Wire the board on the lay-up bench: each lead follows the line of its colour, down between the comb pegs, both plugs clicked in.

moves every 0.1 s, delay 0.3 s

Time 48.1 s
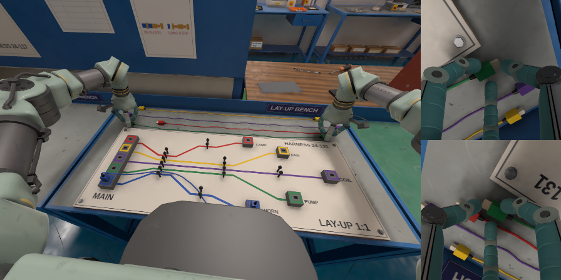C549 R620625368519598498402519510028t500478647i519511647m480511646e610556298 L401625389482598501402482510029t500522646i519488647m481489647e396553320

hold
hold
hold
hold
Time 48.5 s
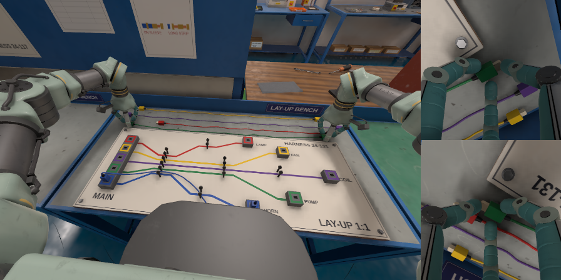C549 R620626367518598498402518510028t500478647i519511647m480511646e610556298 L401626389483598501402482510029t500522646i519488647m481489647e396554320

hold
R500498498
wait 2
R499499498t500505500i496497500m504498500 L501498498t500495500i495503499m504502500
R498499499 L502499498
Rt500505500i496497500m504498500 Lt500495500i495503500m504502500
R498499500t500503500i496498500m504498500 L501499500t500499500i499501500m501501500
R495499504500502500500t500502498i497499498m503498498 L499499505501498500500t500499499i497502498m503502498
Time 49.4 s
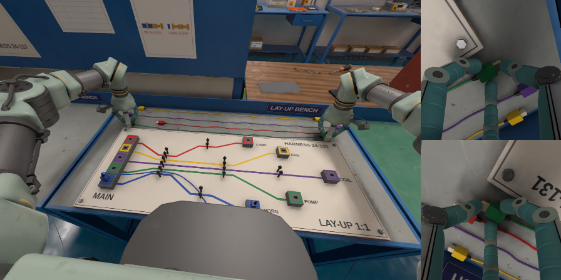C549 R620626367518598498402518510022t500482647i517510647m483510646e610556298 L401626389482598501402482510022t500519646i516490646m483490647e396554320

R490499509500503498500t500501499i497499498 L498499510501496503500m503501498
R485500513499505492500 L498500513501495510500t500497499i496502498m505502498
R483500514499505484500m502500499 L500501512502495519500t500498500
R485501511498503477500 L502502508502497525500
